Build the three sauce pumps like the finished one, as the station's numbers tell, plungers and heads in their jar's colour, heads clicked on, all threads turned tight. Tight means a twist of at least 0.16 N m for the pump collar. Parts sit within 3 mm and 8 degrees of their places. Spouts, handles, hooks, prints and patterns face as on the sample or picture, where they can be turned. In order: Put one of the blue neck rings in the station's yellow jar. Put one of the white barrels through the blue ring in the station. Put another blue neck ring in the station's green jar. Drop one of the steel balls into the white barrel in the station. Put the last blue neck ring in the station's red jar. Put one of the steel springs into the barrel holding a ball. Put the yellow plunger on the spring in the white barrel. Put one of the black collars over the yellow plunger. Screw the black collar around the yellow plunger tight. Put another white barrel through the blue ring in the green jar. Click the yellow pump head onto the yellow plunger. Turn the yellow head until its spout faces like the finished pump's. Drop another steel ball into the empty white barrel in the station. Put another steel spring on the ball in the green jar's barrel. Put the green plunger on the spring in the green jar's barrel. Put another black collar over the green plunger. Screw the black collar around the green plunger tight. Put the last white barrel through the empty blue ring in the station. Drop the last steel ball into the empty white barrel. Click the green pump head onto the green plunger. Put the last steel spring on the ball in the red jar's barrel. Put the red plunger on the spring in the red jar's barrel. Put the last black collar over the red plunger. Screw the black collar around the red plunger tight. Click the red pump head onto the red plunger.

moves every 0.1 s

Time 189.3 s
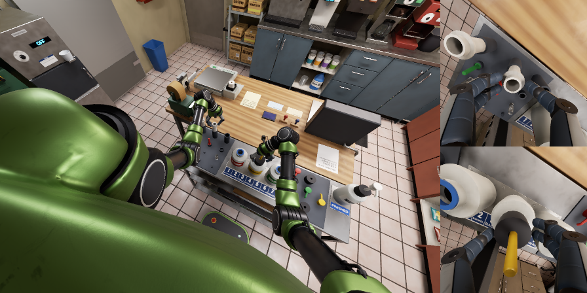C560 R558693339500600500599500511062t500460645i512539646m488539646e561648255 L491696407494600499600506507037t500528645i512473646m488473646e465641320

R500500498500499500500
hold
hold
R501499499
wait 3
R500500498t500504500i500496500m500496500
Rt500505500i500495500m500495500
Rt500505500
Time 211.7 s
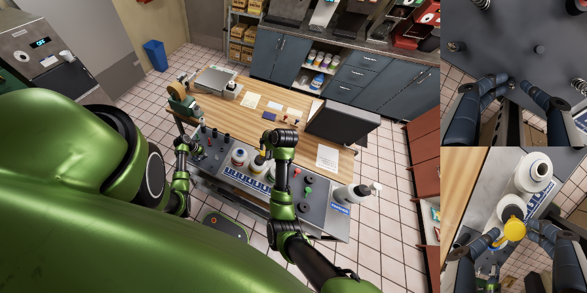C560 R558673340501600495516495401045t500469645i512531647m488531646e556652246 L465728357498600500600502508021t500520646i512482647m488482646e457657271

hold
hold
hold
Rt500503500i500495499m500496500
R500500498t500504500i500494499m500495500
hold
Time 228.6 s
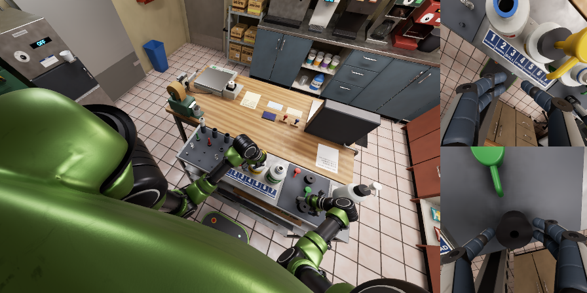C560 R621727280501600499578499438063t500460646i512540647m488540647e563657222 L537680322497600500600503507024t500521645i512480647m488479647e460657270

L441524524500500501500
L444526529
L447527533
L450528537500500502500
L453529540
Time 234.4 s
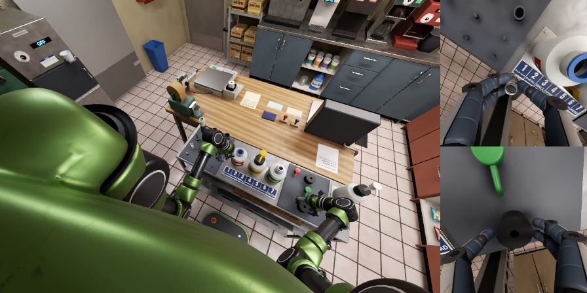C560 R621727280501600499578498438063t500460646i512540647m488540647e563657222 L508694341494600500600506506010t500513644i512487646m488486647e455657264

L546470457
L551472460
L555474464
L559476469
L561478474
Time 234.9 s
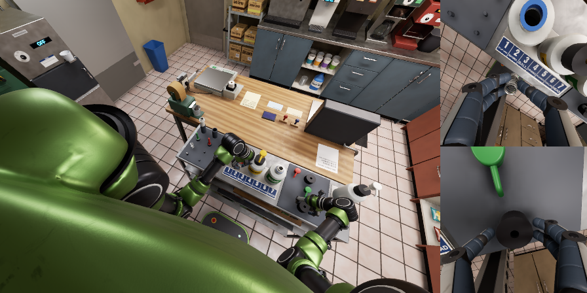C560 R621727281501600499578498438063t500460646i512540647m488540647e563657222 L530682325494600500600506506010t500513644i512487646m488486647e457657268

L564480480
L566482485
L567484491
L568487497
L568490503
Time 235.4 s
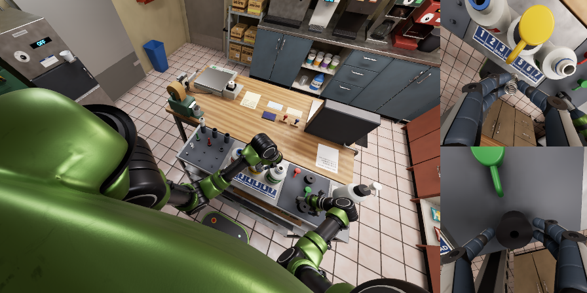C560 R621727280501600499578498438063t500460646i512540647m488540647e563657222 L554676319493600500600507506010t500513644i512487646m488486647e475655279

L567493508
L563499513
L555505515
L538511513
L520514508
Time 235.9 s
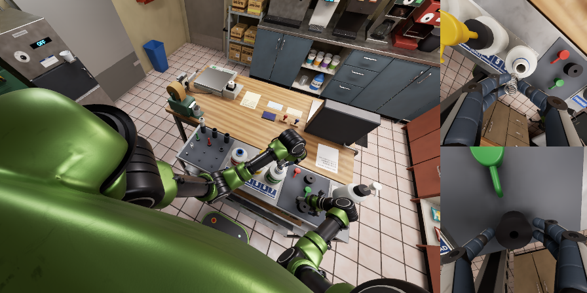C560 R620727280501600499578499438063t500460646i512540647m488540647e563657221 L583676324493600499600507506010t500513644i512487646m488486647e495647287

L507511504
hold
hold
hold
hold
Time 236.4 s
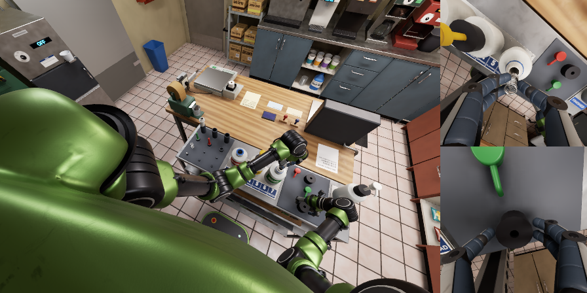C560 R620727280501600499578499438063t500460646i512540647m488540647e563657221 L585679325494600499600506506010t500513644i512487646m488486647e496647287

hold
hold
hold
L497499500t500488496
hold
hold
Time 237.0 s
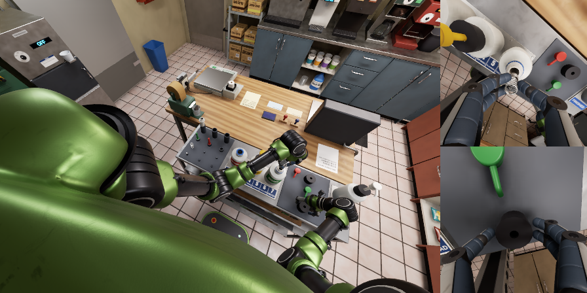C560 R620727280501600499578499438063t500460646i512540647m488540647e563657221 L585679325494600500600506506010t500514645i512488646m488486646e496647287

hold
hold
L498499499
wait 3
L499503501499500500500
L499508502498500500500
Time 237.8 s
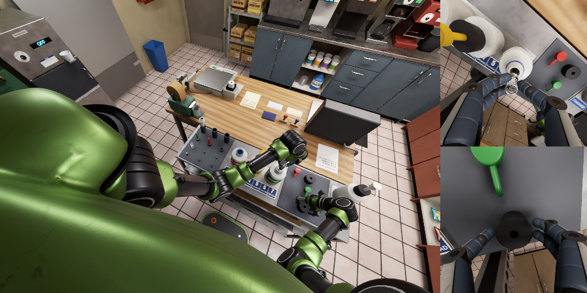C560 R620727280501600499578499438063t500460646i512540647m488540647e563657222 L585679325494600499600506506010t500514645i512488646m488486646e496647287

L499511503
L499512502
L498512501
L498511500
hold
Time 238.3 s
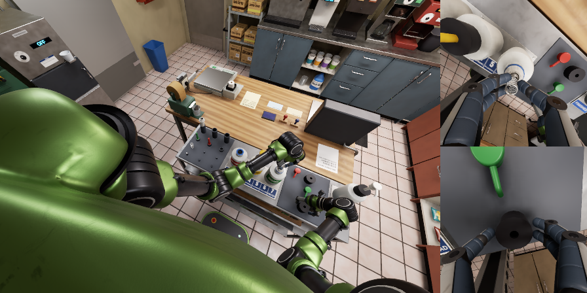C560 R620727280501600499578499438063t500460646i512540647m488540647e563657221 L585684326494600498600506506010t500514645i512488646m488486646e495647288

hold
hold
hold
L499503499
L499507499
L498509499
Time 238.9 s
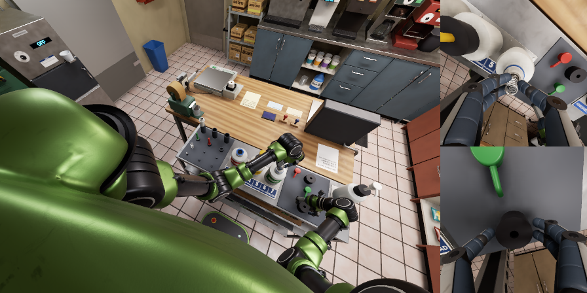C560 R620727280501600499578499438063t500460646i512540647m488540647e563657221 L585686326494600498600506506010t500514645i512488646m488486646e495647287

L498509500
hold
hold
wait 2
Lt500493497i500505498m500507497
L499498499t500501500i500501500m500501500
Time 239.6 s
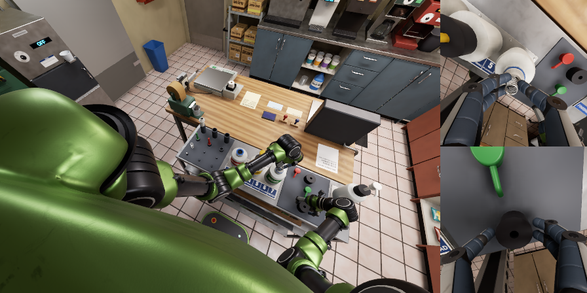C560 R620727280501600499578499438063t500460646i512540647m488540647e563657221 L585688326494600498600506506010t500514645i512488646m488486646e494647287

Lt500502500i500498500m500498500
L499497499t500502500i500497500m500497500
L498493500t500503500i500496500m500496500
L497485501t500506500i500492500m500493500
L494471504m500495500
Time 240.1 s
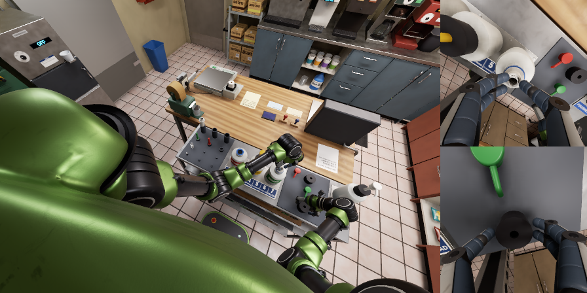C560 R620727280501600499578499438063t500460646i512540647m488540647e563657221 L585686326494600498600506506019t500519645i512483646m488482647e495647287

L489459508i500495500
L479453516
L467455525
L456465533
L449477538
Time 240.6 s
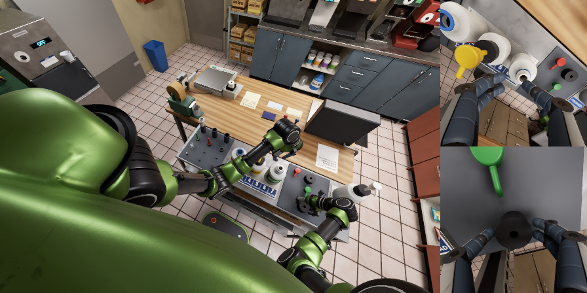C560 R620727280501600499578499438063t500460646i512540647m488540647e563657222 L577671332495600498600506506027t500522645i512478646m488478647e493647291

L445488540
L443495540
L442502539
L441506539501500500500
L441510538
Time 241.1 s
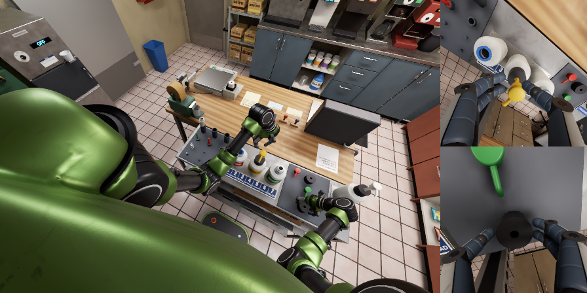C560 R620727280501600499578499438063t500460646i512540647m488540647e563657221 L552668350495600498600506506027t500523645i512478646m488478647e484649295

L441512537
L442514536
L442516535
L441517535
L441518534
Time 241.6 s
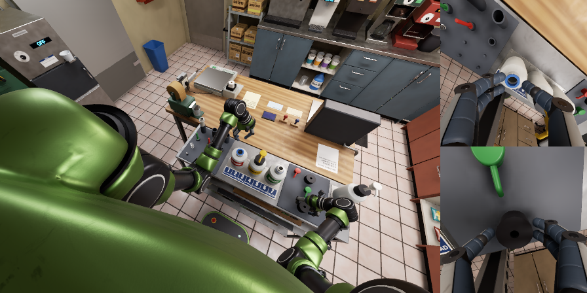C560 R620727280501600499578499438063t500460646i512540647m488540647e563657221 L531673365495600498600505506027t500523645i512478646m488478647e474651297

L441519533
L441520532
L441521531501500500500
L441521531
L441522530
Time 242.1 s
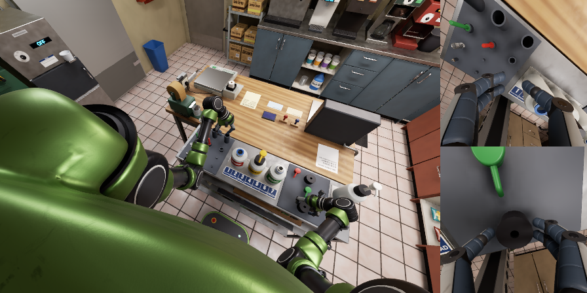C560 R621727280501600499578499438063t500460646i512540647m488540647e563657221 L504682380495600499600505506027t500523645i512478646m488478647e466651300

L441522529
L441523528
L441523528
L440524527
L441524526
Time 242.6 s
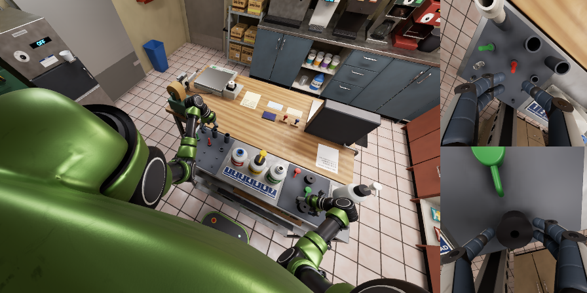C560 R621727280501600499578498438063t500460646i512540647m488540647e563657221 L479692392495600499600505506027t500523645i512478646m488478647e459649307

L444524523
L450523519501500500500
L462519513
L476515507
L488509503
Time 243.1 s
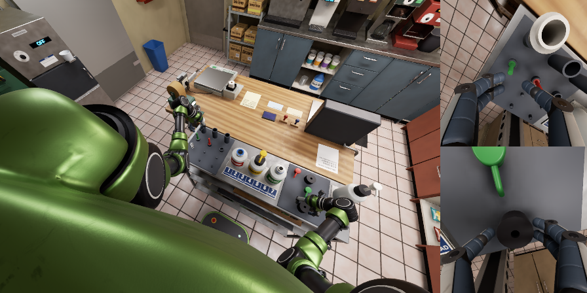C560 R621727280501600499578498438063t500460646i512540647m488540647e563657221 L461701400496600499600504506027t500523645i512478646m488478647e453645313

hold
hold
hold
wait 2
L501499499
L502499499
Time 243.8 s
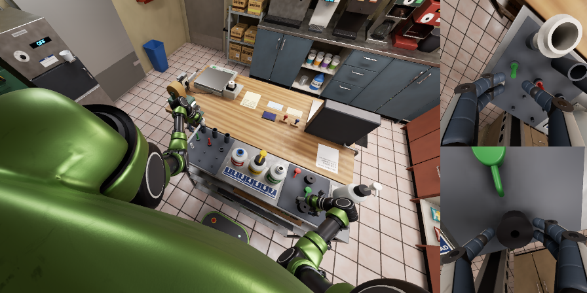C560 R621727280501600499578498438063t500460646i512540647m488540647e563657221 L459703401495600499600505506027t500523645i512478646m488478647e453645314

hold
hold
hold
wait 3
L499506498t500499500m500501500
L499513499t500495499i500503499m500504499
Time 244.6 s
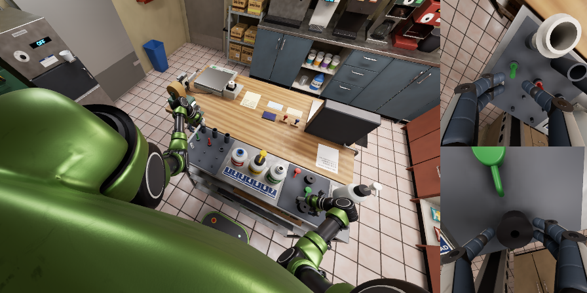C560 R621727280501600499578498438063t500460646i512540647m488540647e563657221 L459704401495600499600505506027t500522645i512478646m488479647e453645314

L499524499t500497500i500503500m500504500
L499530499t500497499m500503499
L499529498t500492497i500507498m500506498
L500522498t500499500i500501500m500501500
L500512499t500495499i500504499m500504499
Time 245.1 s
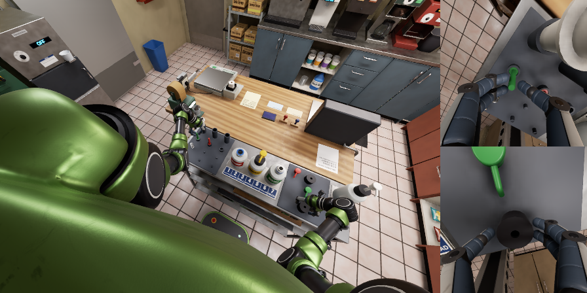C560 R621727280501600499578498438063t500460646i512540647m488540647e563657221 L459715400495600499600505506015t500516644i512484645m488484645e453645315

L500505499t500503502i500499501m500499501
Lt500498500i500502500m500502500
Lt500503501i500499501m500498501
Lt500502501
hold
Lt500496500i500504500m500504500
L500500499t500495500
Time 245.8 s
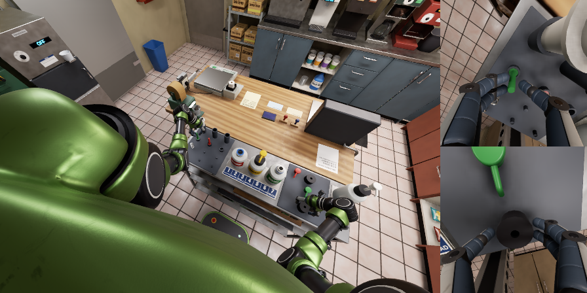C560 R621727280501600499578498438063t500460646i512540647m488540647e563657221 L459716401495600499600505506016t500517645i512484646m488484646e453645315

Lt500495500i500505500m500504500
L500500499t500496500i500504500m500504500
Lt500495500i500504500m500504500
Lt500495500i500505500m500504500
Lt500495500i500505500m500504500
Lt500501500i500505500m500499500
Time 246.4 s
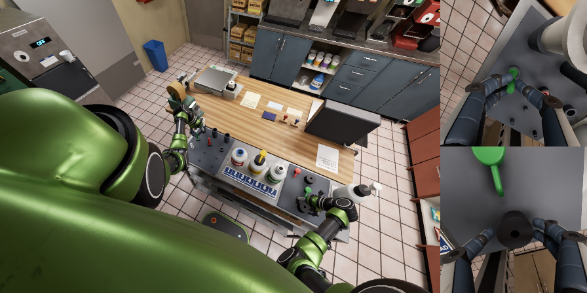C560 R621727280501600499578498438063t500460646i512540647m488540647e563657221 L459716401495600499600505506002t500509646i512491647m488490647e453644315

L500496499t500498499i500501499m500501499
L500489499t500495497i500503498m500504498
L502477499t500492497i500504498
L507464499m500505498
L520456499
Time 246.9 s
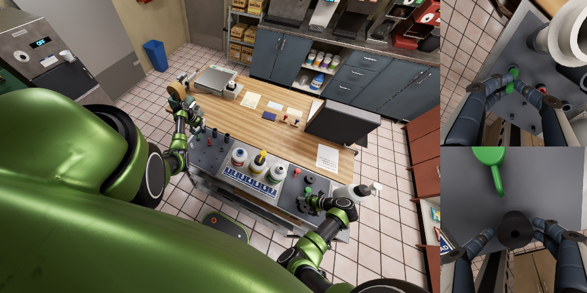C560 R621727280501600499578498438063t500460646i512540647m488540647e563657221 L460710401495600500600505506000t500508645i512491647m488490646e453645314

L536455498
L551460497i500505498m500504499
L561466495m500505499
L566471492
L567474488t500494497m500505498
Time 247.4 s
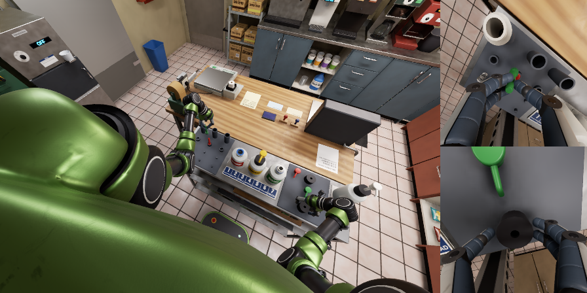C560 R621727280501600499578498438063t500460646i512540647m488540647e563657221 L480694400495600500600505506000t500508645i512491647m488491647e460646313

L567477485i500506498
L567479482
L567480479t500493497
L566481476i500506497m500505498
L565483474
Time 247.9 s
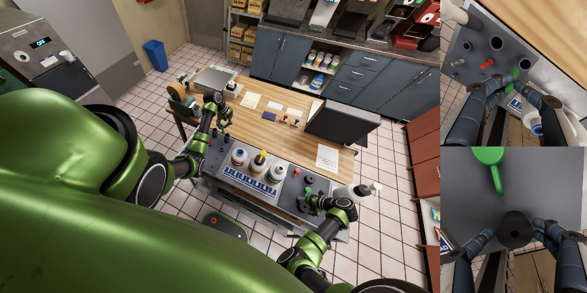C560 R621727280501600499578498438063t500460646i512540647m488540647e563657221 L505686394495600499600505506000t500508645i512492647m488491646e470646310

L564484471
L563484468
L562484465
L560485463
L558486460500500500500m500506498
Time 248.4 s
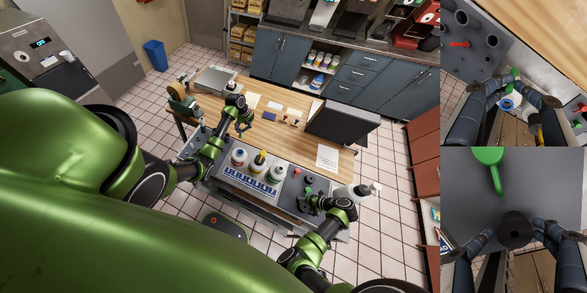C560 R620727280501600499578498438063t500460646i512540647m488540647e563657221 L535679380495600500600505506000t500507645i512492646m488491646e479646306

L557486458
L555486455
L553487453
L551487451
L549488449
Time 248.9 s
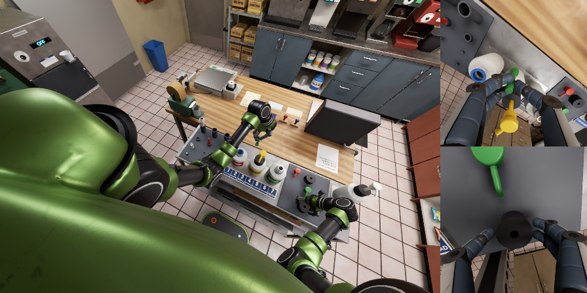C560 R620727280501600499578498438063t500460646i512540647m488540647e563657221 L558674361494600500600506506000t500507645i512492646m488491646e488646301

L547489446
L545489444
L542490442
L538491442
L533493443
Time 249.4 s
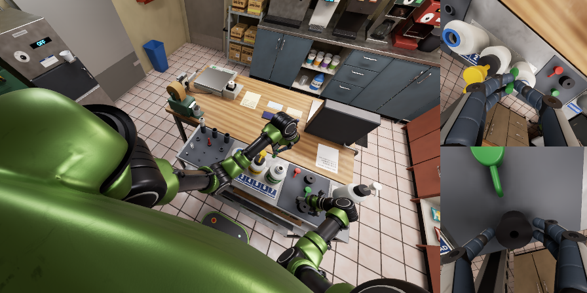C560 R620727280501600499578498438063t500460646i512540647m488540647e563657221 L578669338494600500600506506000t500507645i512492646m488491646e496645293

L525496452
L516501465
L508503479
hold
hold
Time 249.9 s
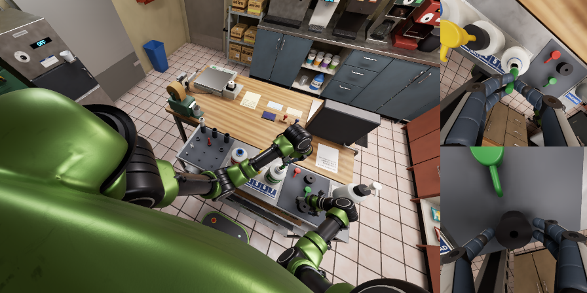C560 R620727280501600499578499438063t500460646i512540647m488540647e563657222 L585669325495600500600505506000t500507645i512492646m488491646e498645289

hold
hold
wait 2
L497499500
hold
hold
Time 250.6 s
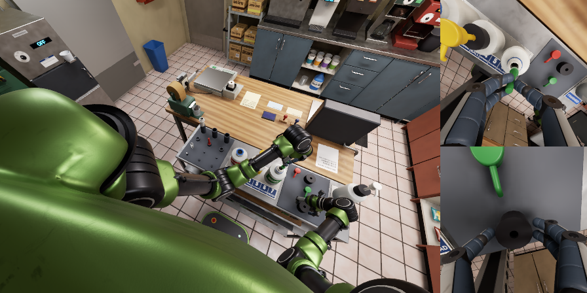C560 R620727280501600499578499438063t500460646i512540647m488540647e563657222 L585670324495600500600505506000t500507645i512492646m488491646e498645288

hold
hold
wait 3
L500503501500500502500
L501506503499500504500
L501510504498500505500
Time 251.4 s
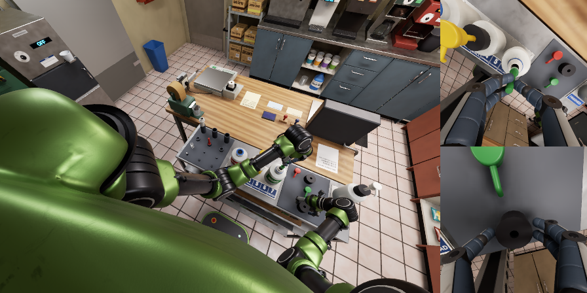C560 R620727280501600499578499438063t500460646i512540647m488540647e563657221 L585671325493600499600507506000t500507645i512492646m488491646e499645289

L501513503498500504500
L500514502
L499513500500500501500
hold
hold
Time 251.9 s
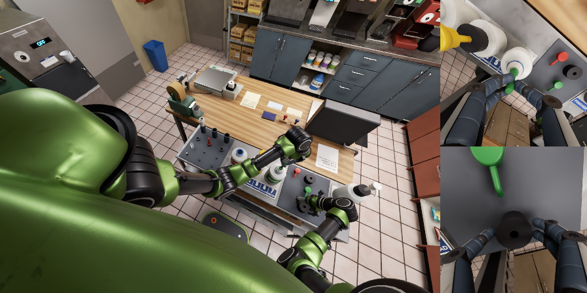C560 R620727280501600499578499438063t500460646i512540647m488540647e563657221 L586676326489599498599511506000t500507645i512492646m488491646e500644289

L498501500
hold
hold
hold
L498506499
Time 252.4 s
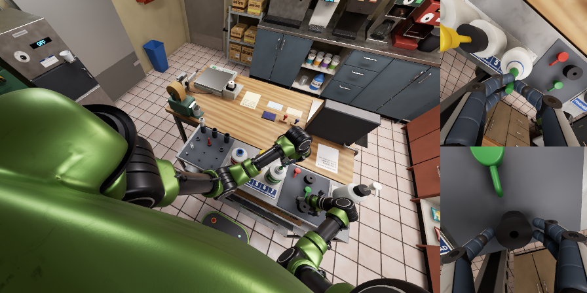C560 R620727280501600499578499438063t500460646i512540647m488540647e563657222 L586676326489599498599511506000t500507645i512492646m488491646e500644290

L498511499
L498514499
L498514499
hold
hold
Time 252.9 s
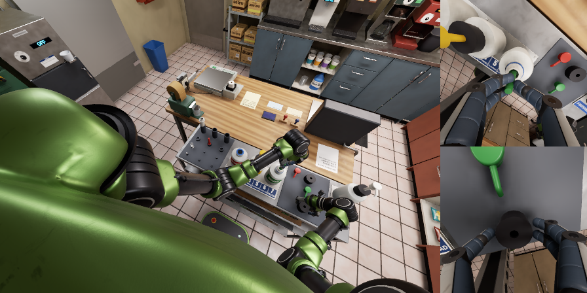C560 R620727280501600499578499438063t500460646i512540647m488540647e563657222 L586681326489599498599511506000t500507644i512493646m488491646e499645289

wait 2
L498501500
hold
Rt500505500i500495500m500495500 Lt500496498i500503499m500503498
R499500500 L498501500t500506500i500494500m500495500
Rt500505500i500495500m500495500 L499502500t500517501i500485501m500486500
R499500500t500505500i500495500m500495500 Lt500520501i500482501m500483501
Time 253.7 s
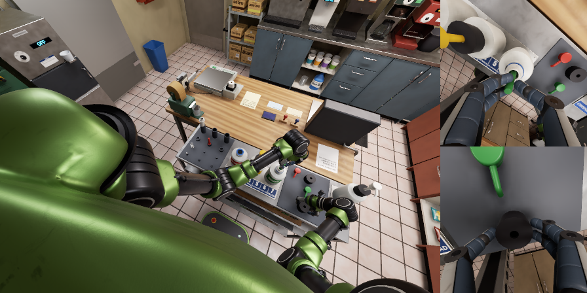C560 R620727280501600499578499438055t500463646i512536647m488536647e563657222 L586681326489599498599511506002t500509644i512491646m488489646e499645289

Rt500505500i500495500m500495500 Li500482501m500483501
Rt500500499i500495500m500499500 Li500490500m500491500
R499496499t500506499i500496499m500495499 L498495499i500497500m500497500
R498491499t500513497i500492498m500491498 L498489499
R497479502t500519496i500488497m500487497 L497478500m500501500
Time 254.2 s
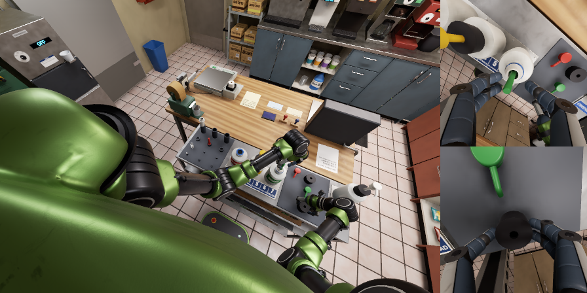C560 R620726280501600499578499438051t500465645i512533647m488534647e563657221 L586680326489599498599511506038t500528645i512473647m488473647e499645289

R493466506 L496467501
R487454513i500487497m500486497 L488463508
R481447519500501500500 L475468519
R476444525 L460479530
R473444529 L450489538
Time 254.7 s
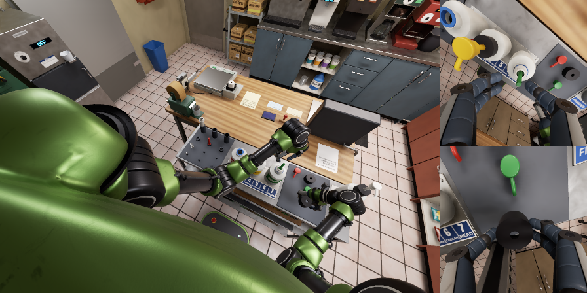C560 R615708286502600499578498437049t500466645i512533646m488534647e561657221 L579668331489599498599511506037t500528645i512473647m488473647e498644292

R471445531500502501500 L446495542500500499500
R470446532 L444499544
R470447533 L444501544
R469448534500501500500 L444502543
R469449534500501500500 L444503543501501500500
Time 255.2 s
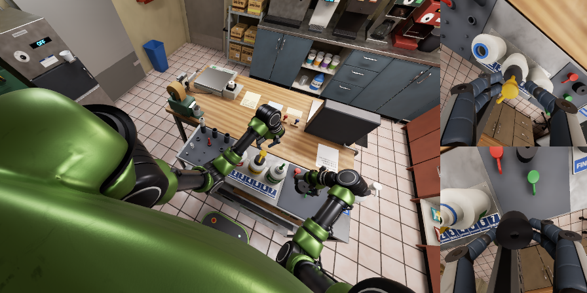C560 R605688298501600499576498436049t500466645i512533646m488534647e563656226 L559668347490599498599510506037t500528645i512473647m488473647e488648296

R469450534500502500500 L444505543
R470453532 L444506543
R472459529 L444506543500500499500
R478470523 L444506543
R485484515 L444507543
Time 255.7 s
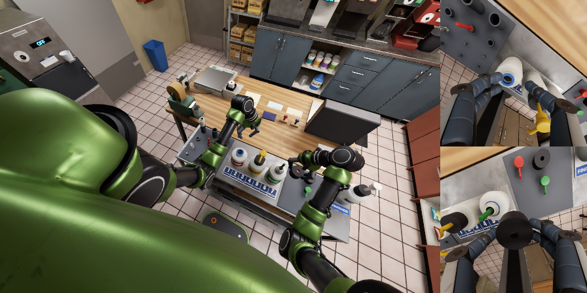C560 R592667313502600499575498434049t500466645i512533646m488534647e567654237 L534670368491600498599509505037t500528645i512473647m488473647e478649301

R491494508 L445507542501500500500
L445507542
L446507542
L445508542501500500500
L445509543
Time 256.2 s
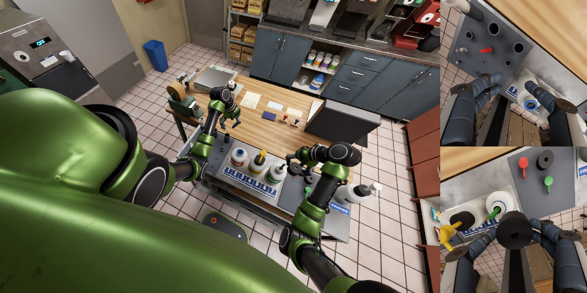C560 R590666315501600499575498434049t500466645i512533646m488534647e567653238 L511674386492600499600508505037t500528645i512473647m488473647e471647309

L445509543501500499500
L445510543
L445510542
L446511542
L446511542501501500500
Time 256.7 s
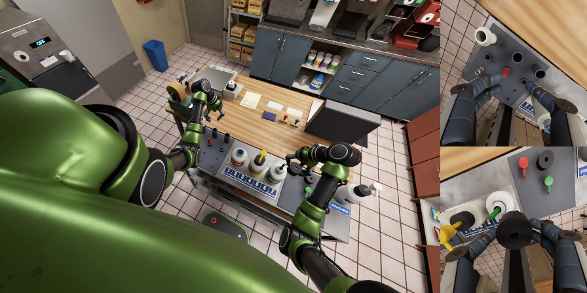C560 R590666315501600499575498434049t500466645i512533646m488534647e567653238 L488678404493600499600507505037t500528645i512473647m488473647e464641320

L448513540
L451514537
L461515529501500499500
L474515519
L486512509
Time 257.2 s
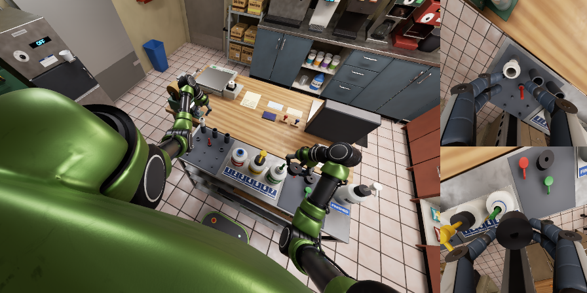C560 R590666315501600499575498434049t500466645i512533646m488534647e567653238 L470685419494600499600506504037t500528645i512473647m488473647e457632331

hold
hold
hold
hold
hold
hold
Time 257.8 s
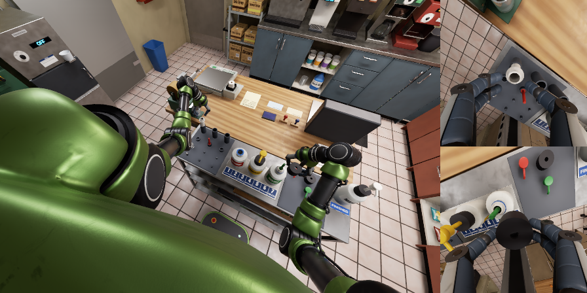C560 R590666315501600499575498434049t500466645i512533646m488534647e567653238 L468687420494600500600506504037t500528645i512473647m488473647e456631332

hold
R501500498 L501498498
R502500498 L502498498
hold
hold
hold
